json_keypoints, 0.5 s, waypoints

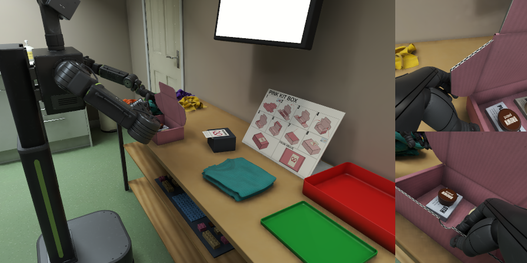R 417 -16 812, -8 34 -94, 99 16 -3, 0, tips 14 33 104, 18 42 105, 3 41 105, -10 39 102, -23 40 92. L 513 158 876, -6 -64 -76, -99 -3 10, 52, tips 12 -8 105, 18 -74 105, 3 -71 105, -10 -71 102, -23 -73 92. Base. Camera -45 -1290 1379, 46 79 -40, 86 -51 0
{"right": {"points": [427.0, -56.9, 924.4, 407.3, -17.8, 812.3, 427.0, -14.5, 811.7], "thumb": [14.1, 33.0, 104.2], "index": [17.7, 42.3, 105.5], "middle": [3.3, 40.9, 104.6], "ring": [-10.1, 39.2, 101.7], "little": [-23.5, 39.6, 92.0]}, "left": {"points": [519.7, 234.7, 967.5, 476.8, 156.5, 879.6, 548.7, 158.7, 872.2], "thumb": [12.4, -7.6, 104.7], "index": [18.1, -73.8, 105.2], "middle": [3.1, -71.2, 105.0], "ring": [-10.4, -71.1, 102.0], "little": [-23.0, -73.5, 91.7]}, "base": [0.0, 0.0, 0.000]}

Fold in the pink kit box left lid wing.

{"right": {"points": [426.9, -56.4, 916.1, 406.2, -18.0, 803.9, 425.9, -14.6, 803.2], "thumb": [19.9, 74.5, 72.9], "index": [14.9, 16.0, 89.6], "middle": [4.8, 27.9, 97.0], "ring": [-9.1, 34.2, 98.7], "little": [-23.1, 40.3, 91.8]}, "left": {"points": [499.9, 193.3, 963.8, 457.0, 115.0, 876.2, 527.4, 116.9, 868.7], "thumb": [12.4, -7.3, 104.7], "index": [17.2, -68.8, 105.0], "middle": [3.2, -70.7, 105.0], "ring": [-10.3, -70.5, 102.0], "little": [-22.9, -72.9, 91.9]}, "base": [-0.2, -0.5, 0.000]}
